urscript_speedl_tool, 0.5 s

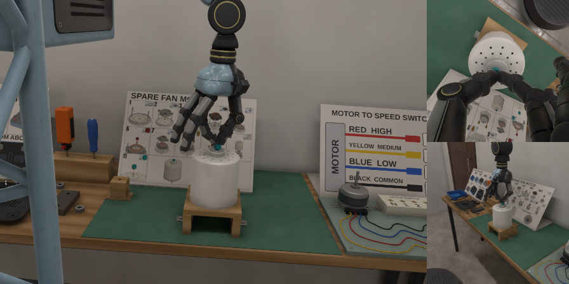R 26 267 849, 0 100 0, -89 0 -45, 0, tips 0 -12 175, 30 95 176, 0 7 178, -30 96 176. Base. Camera 1285, 2 32 95, 100 -6 0

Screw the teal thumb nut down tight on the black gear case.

speedl(in_tool([0.000, 0.002, -0.002, 0.00, 0.00, 0.00]), a=5)
rq_move(236)
set_thumb([0.000, -0.066, 0.030])
set_index([0.000, 0.048, -0.029])
set_middle([0.000, 0.095, 0.054])
set_ring([0.000, 0.054, -0.036])
set_base([0.000, 0.000, 0.000])
